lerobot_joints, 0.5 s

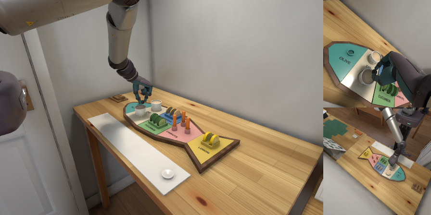R joints 16 76 55 95 57 -51 -80, 597 188 101, -1 0 -100, 100 0 -1, 6, tips 15 31 124, 16 60 125, 6 44 66, -10 41 59, -21 41 54. Torso joints 872. Base. Camera 165 -492 413, 57 71 -40, 77 -64 -2
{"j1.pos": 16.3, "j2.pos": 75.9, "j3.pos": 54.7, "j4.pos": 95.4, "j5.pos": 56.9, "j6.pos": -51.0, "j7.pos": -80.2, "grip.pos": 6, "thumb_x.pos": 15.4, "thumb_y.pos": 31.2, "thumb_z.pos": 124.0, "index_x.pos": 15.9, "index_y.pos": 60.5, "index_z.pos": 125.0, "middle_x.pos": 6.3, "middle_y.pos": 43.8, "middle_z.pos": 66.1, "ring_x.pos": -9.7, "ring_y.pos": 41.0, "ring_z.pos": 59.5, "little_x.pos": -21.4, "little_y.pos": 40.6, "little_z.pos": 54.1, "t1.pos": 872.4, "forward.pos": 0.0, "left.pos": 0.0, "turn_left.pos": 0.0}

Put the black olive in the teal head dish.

{"j1.pos": 0.9, "j2.pos": 82.2, "j3.pos": 56.0, "j4.pos": 75.0, "j5.pos": 64.4, "j6.pos": -52.7, "j7.pos": -87.6, "grip.pos": 0, "thumb_x.pos": 16.0, "thumb_y.pos": 36.5, "thumb_z.pos": 122.8, "index_x.pos": 16.6, "index_y.pos": 55.1, "index_z.pos": 123.5, "middle_x.pos": 6.2, "middle_y.pos": 43.8, "middle_z.pos": 66.0, "ring_x.pos": -9.8, "ring_y.pos": 41.1, "ring_z.pos": 59.1, "little_x.pos": -20.7, "little_y.pos": 39.8, "little_z.pos": 54.9, "t1.pos": 872.6, "forward.pos": 0.0, "left.pos": 0.0, "turn_left.pos": 0.0}
